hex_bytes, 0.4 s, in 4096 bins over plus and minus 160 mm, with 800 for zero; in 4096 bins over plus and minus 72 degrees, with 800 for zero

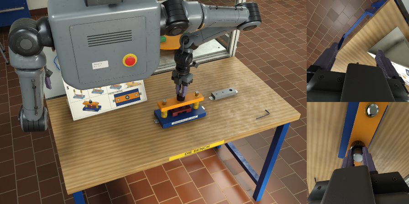R 139 988 1252, 0 100 0, -77 0 63, 24. L -553 949 1210, 0 100 0, 56 0 83, 94. Base. Camera 1144, 0 64 77, 100 0 0

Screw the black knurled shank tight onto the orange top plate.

7FA80B8018047FFD52FF8800800800800800800000800800800
